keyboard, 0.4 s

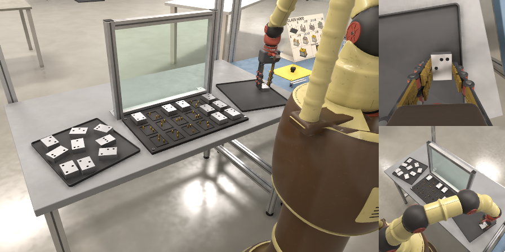R 408 611 1394, 0 100 0, 97 0 25, 41. Base. Camera 648, 2 54 84, 100 -4 0

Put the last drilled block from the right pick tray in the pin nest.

> r18 w1 x10
